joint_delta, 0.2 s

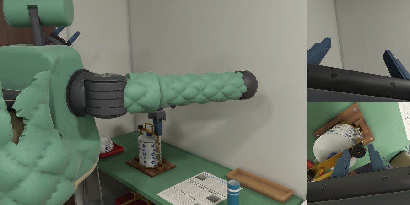R joints 86 40 -101 113 -99 79 114, 691 -103 216, 0 0 -100, -65 -76 0, 38. L joints 24 30 16 134 57 -30 156, 655 376 732, 71 -36 60, -20 -93 -32, 110. Torso joints 838. Camera -752 -838 819, 85 45 -27, 45 -89 -3

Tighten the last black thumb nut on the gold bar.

R517498481500508486233500 L502499500500500498500500 T499
